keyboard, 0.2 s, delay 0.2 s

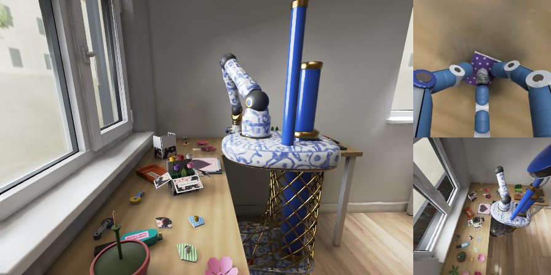R 202 425 1384, 0 100 0, -9 0 100, 27, tips 0 -22 146, 19 11 146, -19 11 146. Base. Camera 445, 0 26 97, 100 2 0

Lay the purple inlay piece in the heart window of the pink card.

> x12 thumb 0 2 0 index -1 -1 0 middle 2 -1 0
